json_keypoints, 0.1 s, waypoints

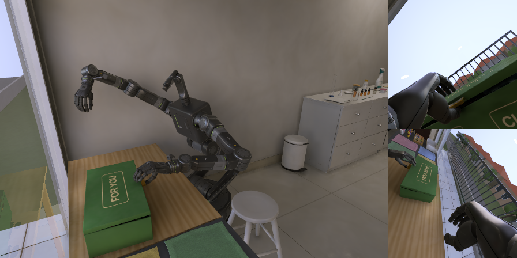R 694 -132 1074, 0 0 -100, 68 74 0, 28, tips 15 26 124, 21 68 126, 4 68 125, -13 69 122, -28 71 109. L 642 388 842, 80 -10 -59, -58 7 -81, 38, tips 15 -21 124, 21 -73 126, 4 -74 125, -13 -74 122, -27 -76 109. Base. Camera 978 1249 1419, -56 -75 -35, -80 60 -1
{"right": {"points": [694.6, -132.2, 1193.6, 678.1, -149.7, 1073.7, 710.3, -114.6, 1073.6], "thumb": [14.8, 25.6, 124.1], "index": [20.9, 68.1, 125.6], "middle": [4.2, 68.4, 125.5], "ring": [-12.6, 68.6, 121.6], "little": [-27.9, 70.6, 109.0]}, "left": {"points": [545.7, 400.1, 912.7, 625.4, 390.0, 819.0, 658.9, 386.2, 865.7], "thumb": [14.7, -20.7, 123.8], "index": [21.1, -73.0, 125.8], "middle": [3.9, -73.5, 125.3], "ring": [-12.5, -74.1, 121.8], "little": [-27.4, -75.8, 109.3]}, "base": [0.0, 0.0, 0.000]}

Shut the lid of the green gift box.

{"right": {"points": [695.4, -133.3, 1193.6, 678.8, -150.3, 1073.6, 710.5, -115.2, 1073.5], "thumb": [14.9, 25.3, 124.2], "index": [20.9, 67.0, 125.6], "ring": [-12.6, 68.1, 121.6], "little": [-27.8, 70.8, 109.0]}, "left": {"points": [545.7, 399.3, 904.7, 625.2, 389.1, 810.8, 658.9, 385.3, 857.5], "thumb": [14.5, -21.4, 123.6], "middle": [3.9, -73.0, 125.2], "ring": [-12.5, -74.1, 121.7], "little": [-27.4, -75.9, 109.3]}, "base": [-0.4, 0.0, 0.000]}
